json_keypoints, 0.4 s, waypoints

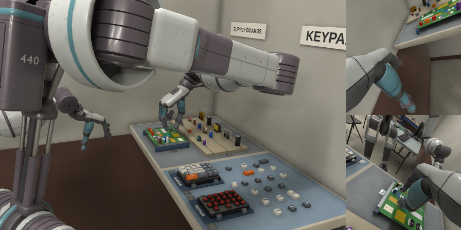R 560 28 89, -3 1 -100, -86 51 3, 11, tips 22 36 153, 23 81 155, 9 54 92. L 425 339 -13, 5 2 -100, -100 2 -5, 119, tips 21 14 152, 30 -130 154, 6 -130 154. Base. Camera -409 -621 528, 79 52 -32, 56 -83 2
{"right": {"points": [563.0, 26.6, 209.3, 573.4, 20.2, 88.9, 546.5, 36.1, 89.8], "thumb": [21.5, 35.8, 153.2], "index": [23.4, 80.6, 155.1], "middle": [8.9, 54.4, 92.4]}, "left": {"points": [418.7, 336.8, 106.5, 355.6, 340.2, -17.0, 494.4, 337.3, -9.7], "thumb": [21.4, 13.5, 151.9], "index": [30.0, -129.6, 153.6], "middle": [5.8, -130.1, 154.5]}, "base": [0.0, 0.0, 0.000]}

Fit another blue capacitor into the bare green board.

{"right": {"points": [671.5, -55.6, 209.8, 678.5, -68.7, 89.7, 662.9, -41.2, 89.9], "thumb": [21.6, 35.7, 153.2], "middle": [8.9, 54.4, 92.6]}, "left": {"points": [418.9, 336.4, 106.4, 355.7, 339.9, -17.0, 494.5, 337.1, -9.8]}, "base": [0.0, -0.1, 0.000]}
